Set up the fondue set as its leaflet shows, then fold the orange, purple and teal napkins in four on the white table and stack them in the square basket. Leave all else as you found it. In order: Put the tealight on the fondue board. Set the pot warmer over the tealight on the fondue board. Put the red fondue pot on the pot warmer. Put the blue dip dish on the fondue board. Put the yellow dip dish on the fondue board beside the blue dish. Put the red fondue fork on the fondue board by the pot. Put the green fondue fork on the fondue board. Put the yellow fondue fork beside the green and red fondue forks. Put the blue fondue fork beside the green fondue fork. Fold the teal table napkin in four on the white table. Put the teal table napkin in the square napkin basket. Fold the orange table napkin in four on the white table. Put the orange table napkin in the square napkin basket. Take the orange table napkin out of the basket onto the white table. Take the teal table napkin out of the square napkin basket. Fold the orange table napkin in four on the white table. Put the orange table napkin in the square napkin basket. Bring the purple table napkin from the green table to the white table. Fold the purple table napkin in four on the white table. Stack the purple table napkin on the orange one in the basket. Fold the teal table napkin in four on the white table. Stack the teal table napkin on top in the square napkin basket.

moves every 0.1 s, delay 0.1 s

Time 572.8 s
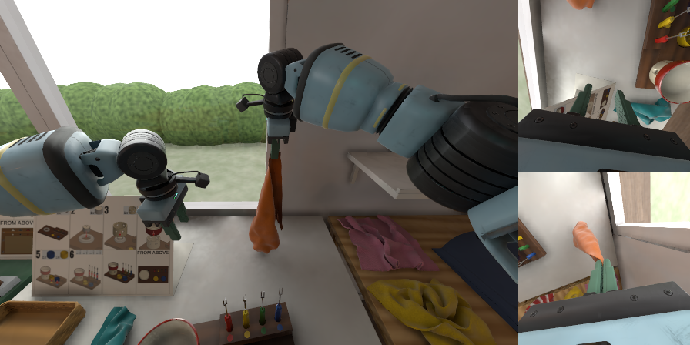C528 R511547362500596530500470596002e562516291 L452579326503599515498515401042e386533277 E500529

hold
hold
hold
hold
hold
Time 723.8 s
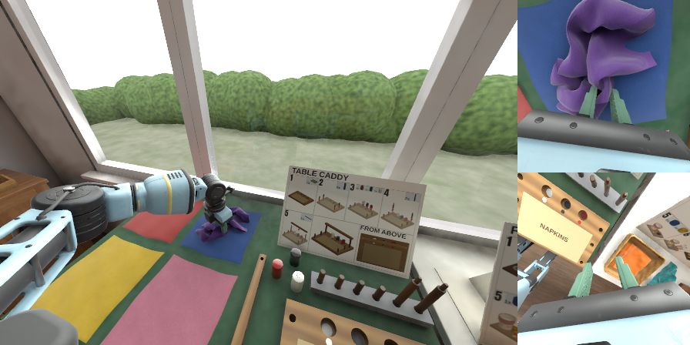C531 R603573264499600500587501548042e641535199 L464634365502600507573503432023e409559310 E517532

hold
L500500500500500500490
hold
hold
hold
L500500500500500500494
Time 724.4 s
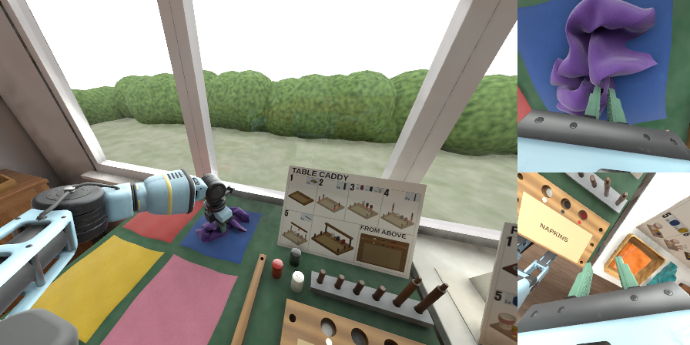C531 R603573264499600500587501548042e641535199 L464634365502600507573503432013e409559310 E517532

L500500500500500500494
L500500500500500500495
hold
hold
hold
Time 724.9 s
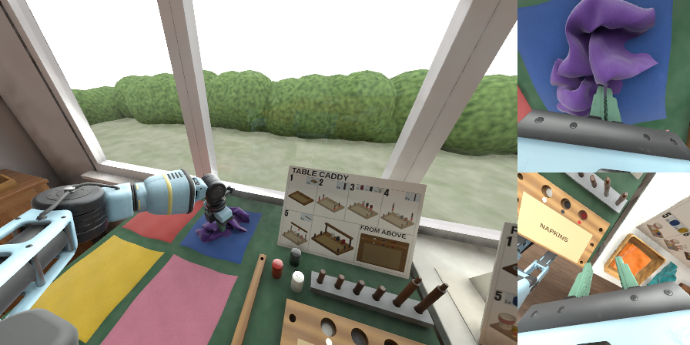C531 R603573264499600500587501548042e641535199 L464634365502600507573503432002e409559310 E517532

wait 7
L500492501501500500500e499493501
L500483503
L500474505
L501470505501500500500
L501467505
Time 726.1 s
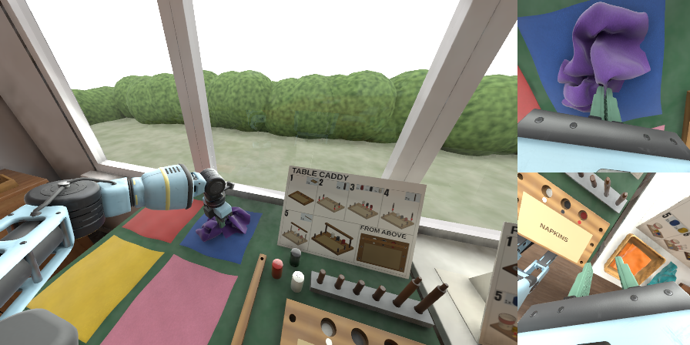C531 R603573264499600500587501548042e641535199 L464627367502600508573504432002e408555311 E517532

L501467506
L501467506
L501468506e501484501
L501467506e502483501
L501468506500500500500e503485501
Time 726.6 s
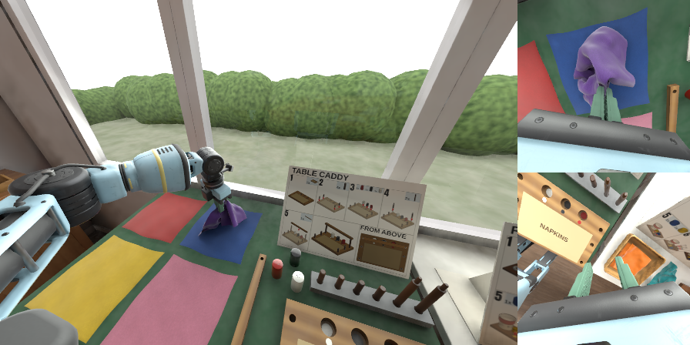C531 R603573264499600500587501549042e641535199 L464609369503600509573504432002e408548311 E517532

L502467506e503485500
L501468505
L501466504501500500500
L501467502502499500500
L501467502503499499500
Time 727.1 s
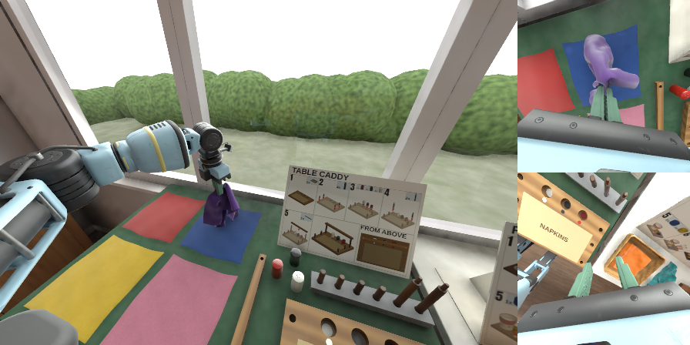C531 R603573264499600500587501548042e641535199 L465591372503599510573504432002e410540311 E517532

L502466502505499498500
L501467501506498498500
L501468501506498498500e495486496
L502467502506499498500e497484496
L502467502506499498500e496485495
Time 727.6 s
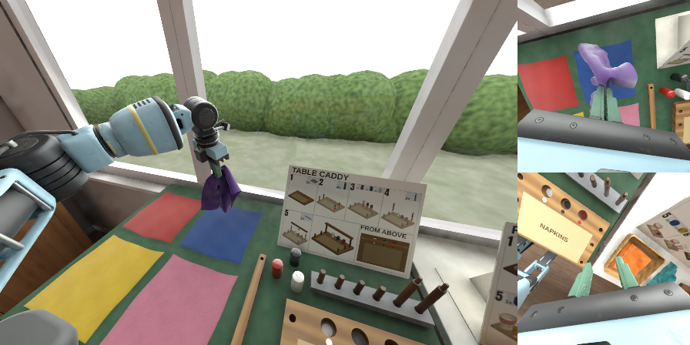C531 R603573264499600500587501549042e641535199 L466573373506598519575508435002e408533310 E517532

L501467501506498497500
L501467501506498497500
L501465501507497497500
L501466500508497497500
L501466499509497496500
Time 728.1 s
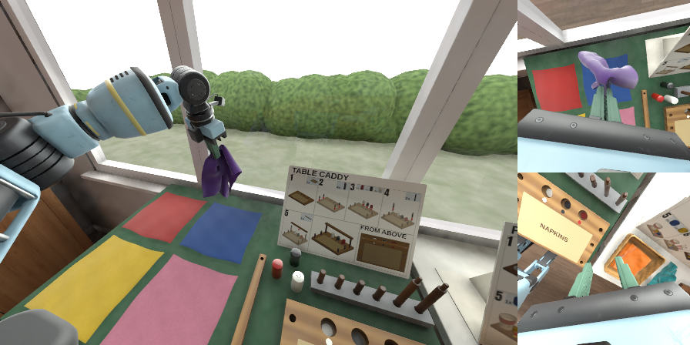C531 R603573264499600500587501548042e641535199 L466555373510595530578512439002e406526308 E517532

L501467497509496495500e492488493
L500467496509496495500e492486492
L500468496508497496500
L501475496507498497500
L501482497505498498500
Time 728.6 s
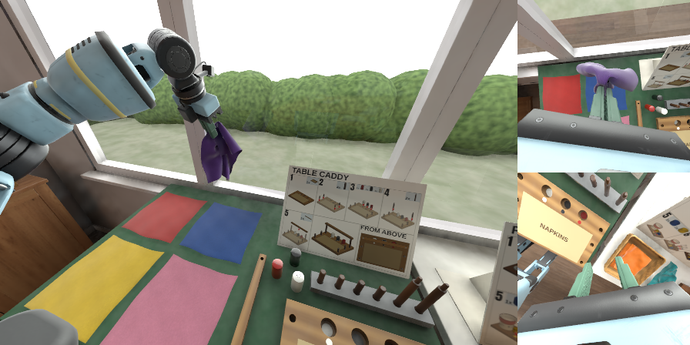C531 R603573264499600500587501548042e641535199 L467537371514588546583515446002e402520304 E517532

L500493499
hold
L500500500
hold
hold
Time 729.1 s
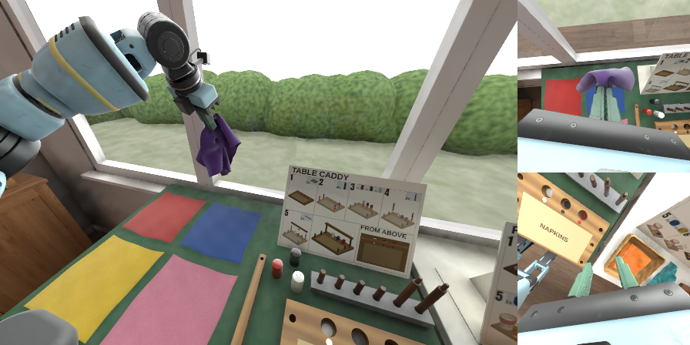C531 R603573264499600500587501548042e641535199 L467533371515585550584516448002e402518303 E517532

hold
hold
hold
hold
hold
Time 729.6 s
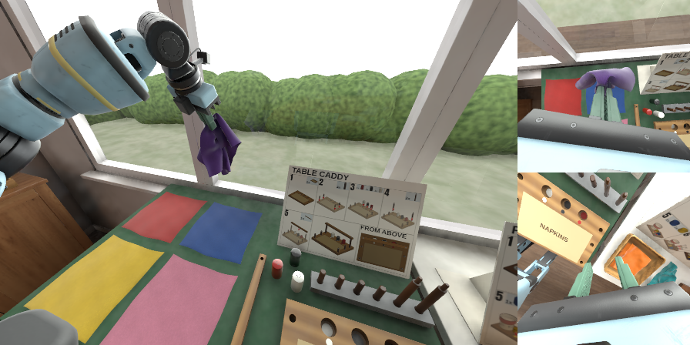C531 R603573264499600500587501548042e641535199 L467533371515585550584516448002e402518303 E517532

hold
hold
hold
hold
hold
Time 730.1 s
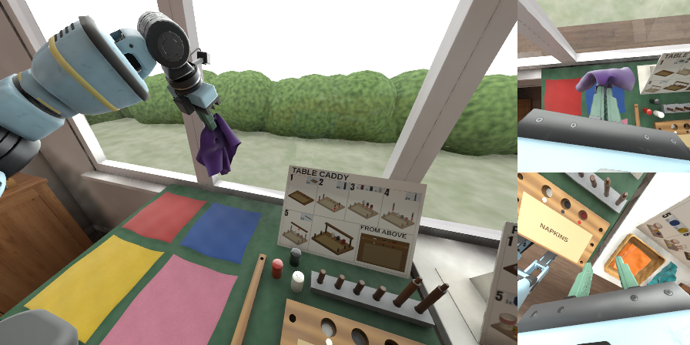C531 R603573264499600500587501548042e641535199 L467533371515585550584516448002e402518303 E517532

hold
hold
hold
hold
hold
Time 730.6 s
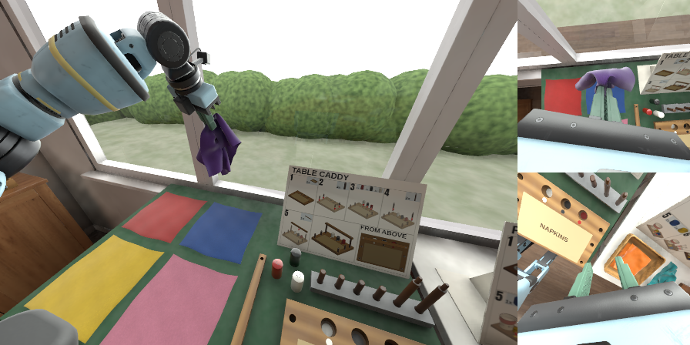C531 R603573264499600500587501548042e641535199 L467533371515585550584516448002e402518303 E517532

hold
L501496492
L503492483501500499500
L505488474501500498500
L506486469501500498500
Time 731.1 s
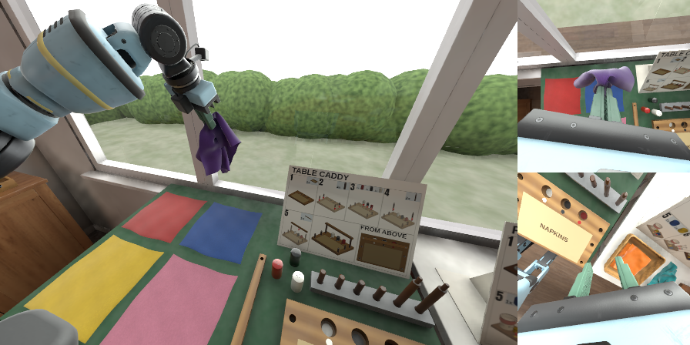C531 R603573264499600500587501548042e641535199 L468530366516585551584515448002e400518302 E517532

L508487467
L509488467501501498500
L511489467e495491493
L511491466500500498500
L511494465500500498500
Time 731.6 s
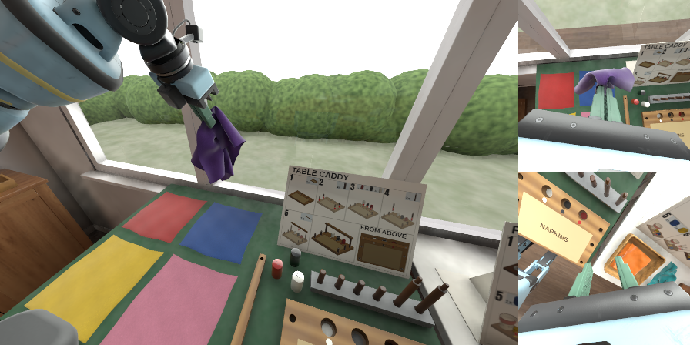C531 R603573264499600500587501548042e641535199 L473524348519583552584514447002e397515299 E517532

L512497466
L513499467500501499500
L515500467500501498500
L517500467
L517500467499500499500
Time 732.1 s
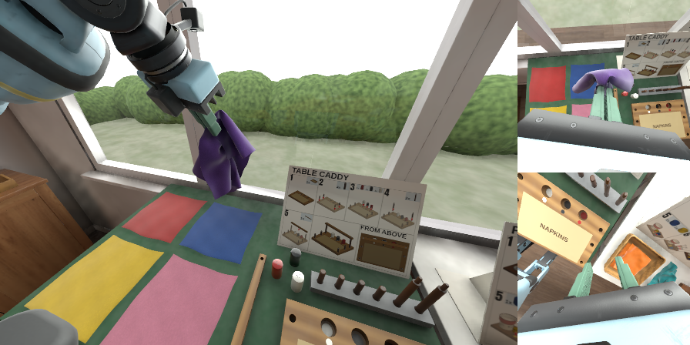C531 R603573264499600500587501548042e641535199 L480523330523582552584511447002e398511298 E517532

L519500468499500499500e512486499
L520500469
L521500470499501499500
L520500472499501498500
L516500478
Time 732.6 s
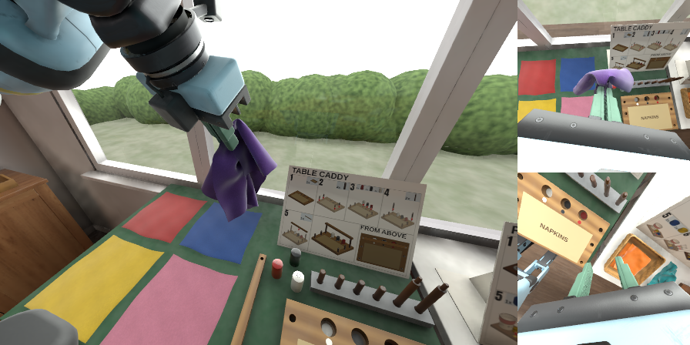C531 R603573264499600500587501548042e641535199 L490523313524582551584509446002e405505298 E517532

L511500485
L506500493
hold
hold
hold
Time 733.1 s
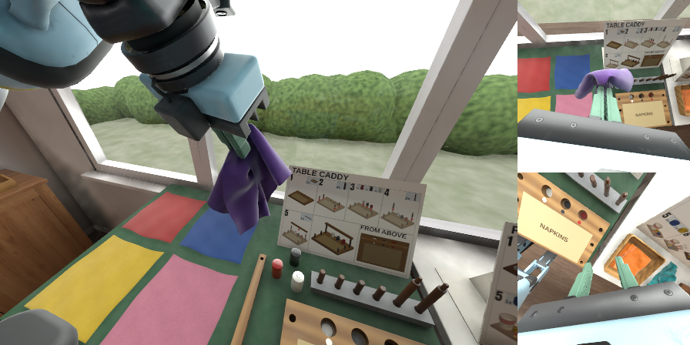C531 R603573264499600500587501549042e641535199 L495523307525582551584508446002e410501298 E517532

B499499500
B497496500
B494491500
B491485500
B488480500
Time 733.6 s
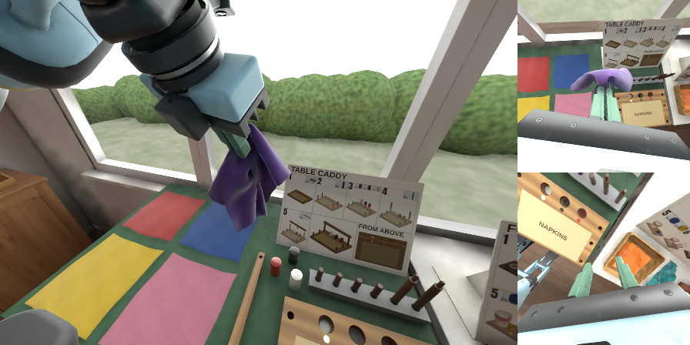C531 R603573264499600500587500548042e641535199 L495523307525582551584508446002e410502299 E517532

B485475500
B483472500
B481469500
B479466500
B478464500
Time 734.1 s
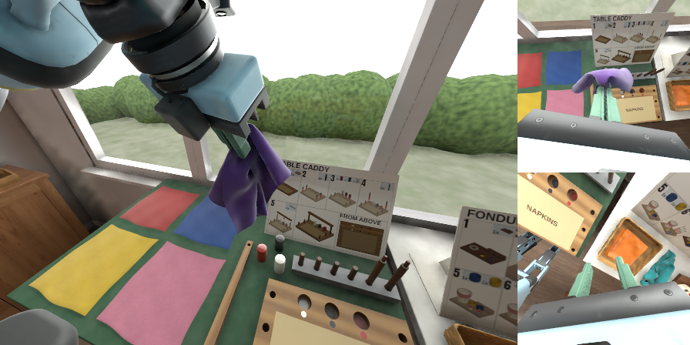C531 R603573264499600500587501548042e640535200 L495523307525582551584508446002e409502300 E517532

B478463500
B477463500
B478464500
L499500500 B478465500
B480467500
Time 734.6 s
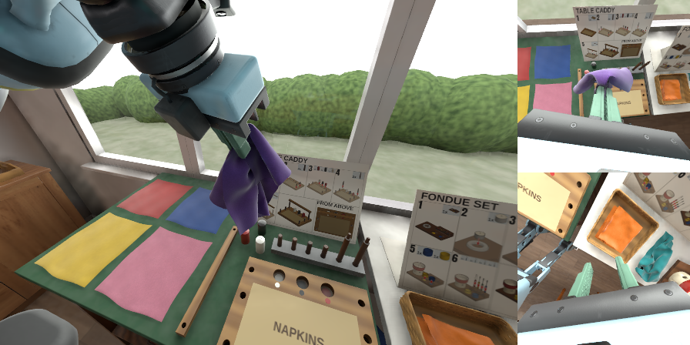C531 R603573264499600500587501548042e639535200 L495523307525582551584508446002e409502300 E517532

B481469500
B483473500
B486477500
B489481500
B492486500
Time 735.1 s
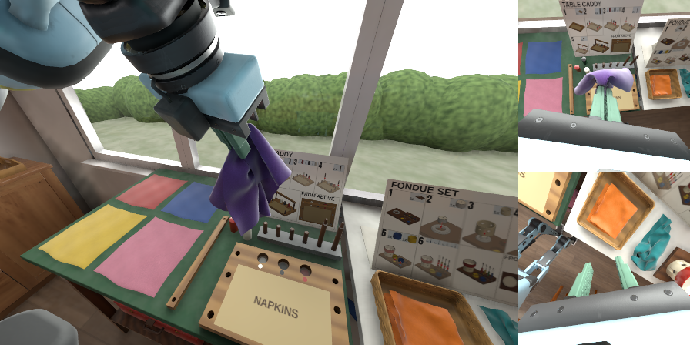C531 R603573264499600500587501549042e640535200 L495523307525582551584508446002e409502300 E517532

B494492500
B497496500
B500498500
B501495500
B500491500
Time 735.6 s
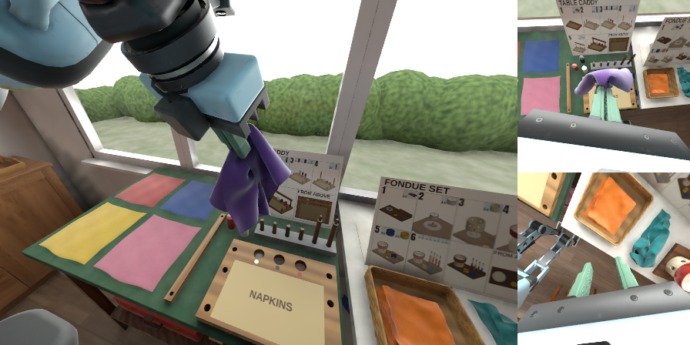C531 R603573264499600500587500548042e641535199 L495523307525582551584508446002e410502298 E517532

B500487500
B500483500
B500480500
B500477500
B500474500
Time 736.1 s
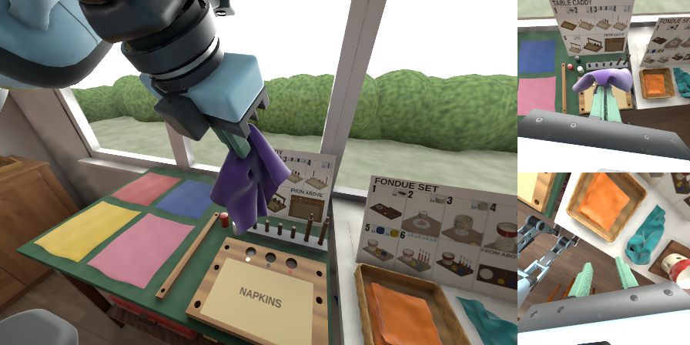C531 R603573264499600500587500548042e640535199 L495523307525582551584508446002e409501299 E517532

B500472500
B500469500
B500467500
B500465500
B500463500
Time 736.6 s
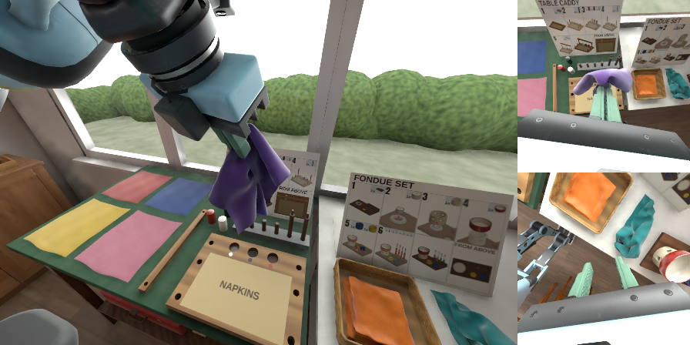C531 R603573264499600500587500548042e639535199 L495523307525582551584508446002e408502299 E517532

B500462500
B500461500
B500461499
B499461499
B500462500
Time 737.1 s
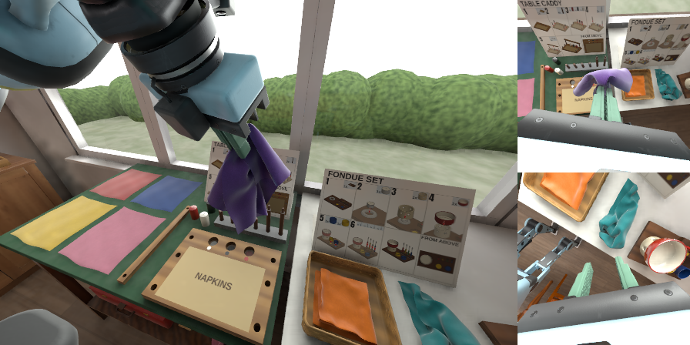C531 R603573264499600500587501548042e639535199 L495523307525582551584508446002e408502299 E517532

B500462500
B500462500
B500464500
B500466500
B500468500
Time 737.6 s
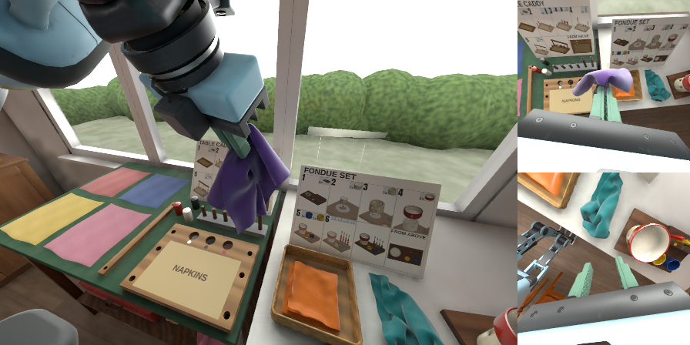C531 R603573264499600500587501548042e639535199 L495523307525582551584508446002e408502299 E517532

B500470500
B500472500
B500476500
B500479500
B500482500
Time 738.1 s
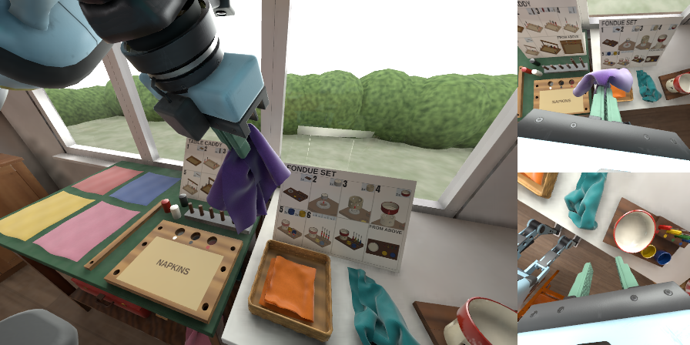C531 R603573264499600500587501549042e639535199 L495523307525582551584508446002e409502299 E517532

B500486500
B500489500
B500493500
B500496500
hold
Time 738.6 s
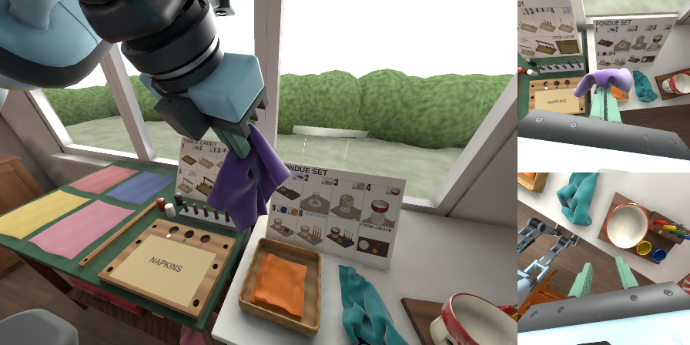C531 R603573264499600500587501549042e641535199 L495523307525582551584508446002e410502298 E517532

B500497500
B501494500
B501490500
B501487500
B502485500
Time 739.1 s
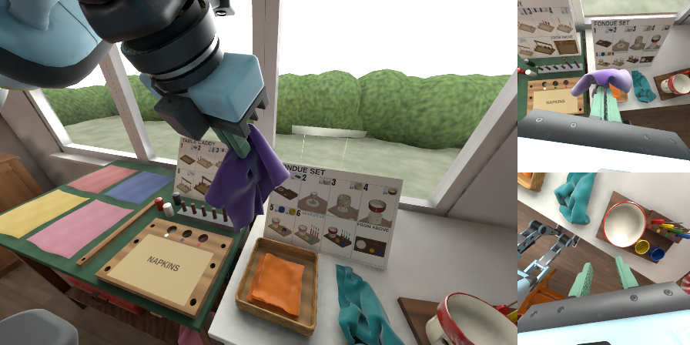C531 R603573264499600500587500548042e641535199 L495523307525582551584508446002e410502298 E517532

B502482500
B502479500
B502477500
B503475500
B503473500
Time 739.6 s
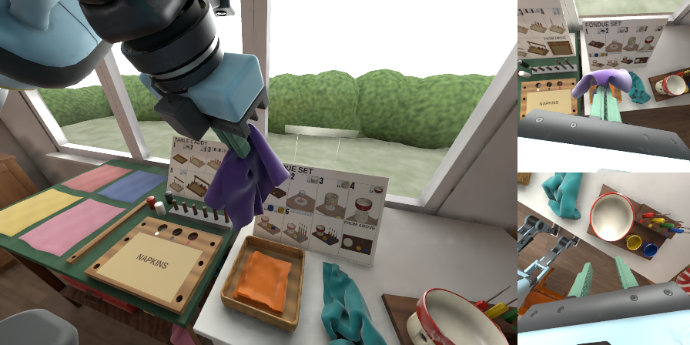C531 R603573264499600500587501548042e641535199 L495523307525582551584508446002e410502298 E517532

B503470500
B504468500
B504466500
B504465500
B504464500
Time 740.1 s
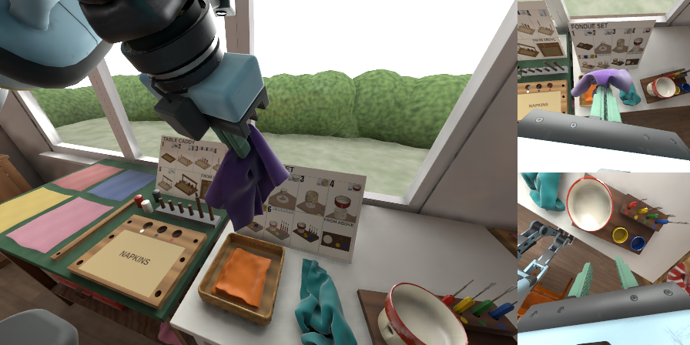C531 R603573264499600500587501548042e639535199 L495523307525582551584508446002e408501299 E517532

B504462500
B504461500
B504461500
B504461500
B504460500
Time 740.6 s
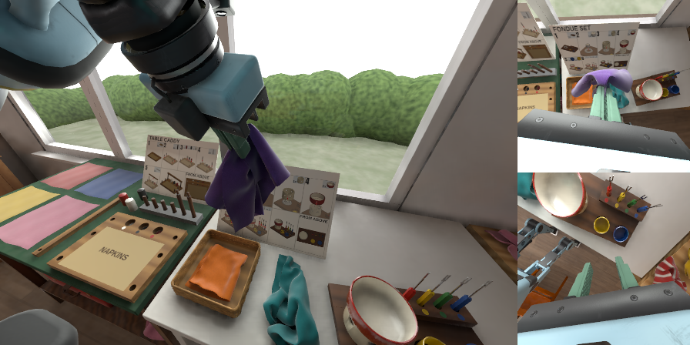C531 R603573264499600500587501549042e639535199 L495523307525582551584508446002e408502299 E517532

B505460500
B505460500
B504461500
B504461500
B504462500
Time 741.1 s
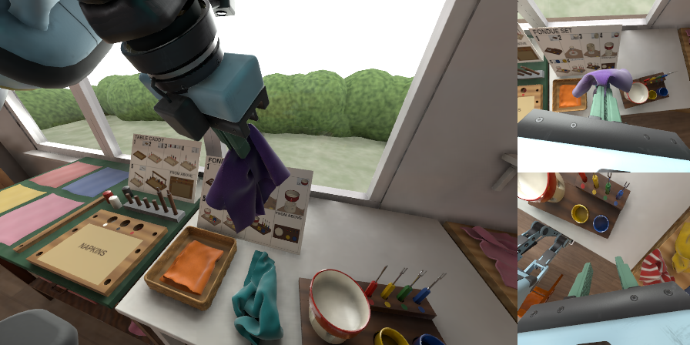C531 R603573264499600500587501549042e639535199 L495523307525582551584508446002e408501299 E517532

B504464500
B504465500
B504466500
B503467500
B503469500
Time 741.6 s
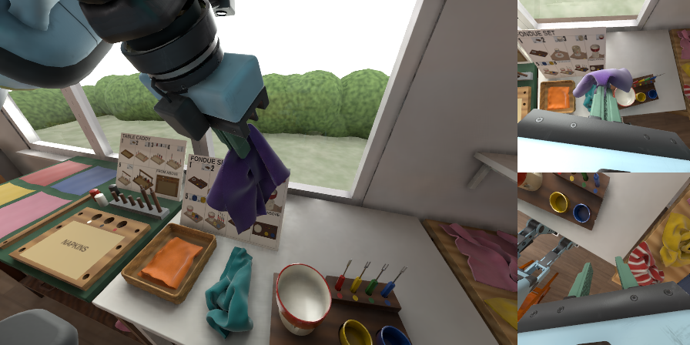C531 R603573264499600500587501549042e641535199 L495523307525582551584508446002e410501298 E517532

B503472500
B503474501
B503476501
B502479500
B502482499
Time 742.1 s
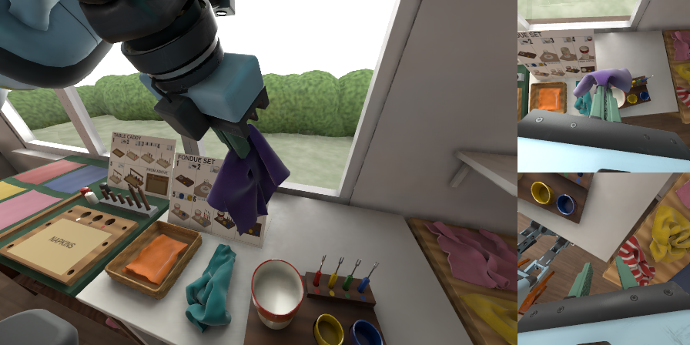C531 R603573264499600500587501548042e641535199 L495523307525582551584508446002e410501298 E517532

B502484500
B502486500
B501490500
B501493500
B500496500
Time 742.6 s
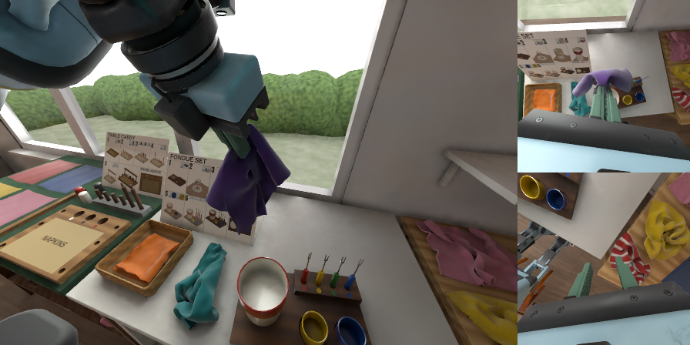C531 R603573264499600500587501549042e640535199 L495523307525582551584508446002e409501298 E517532

hold
hold
hold
hold
hold
